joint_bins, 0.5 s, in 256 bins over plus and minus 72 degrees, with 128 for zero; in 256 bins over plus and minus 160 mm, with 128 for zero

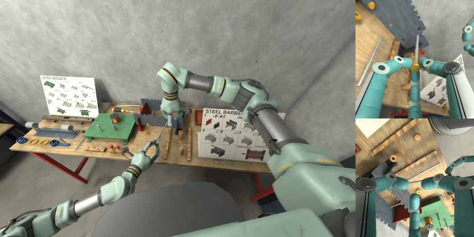R joints 84 18 -80 90 -138 121 105, 521 -54 1072, 1 0 -100, -24 97 -1, 24, tips 0 -20 133, 18 10 133, -18 10 133. L joints 24 40 -73 120 123 48 69, 469 51 968, 84 -52 -16, 13 -9 99, 11, tips 0 15 146, 11 -6 145, -11 -6 146. Torso joints 485. Base. Camera 106 -12 1522, 68 -12 -72, -16 -99 0

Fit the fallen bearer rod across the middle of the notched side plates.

128 128 128 128 128 128 128 43 128 128 128 128 128 128 128 128 128 111 114 138 97 84 132 161 39 128 129 129 129 127 130 126 127 130 128 128 128 128
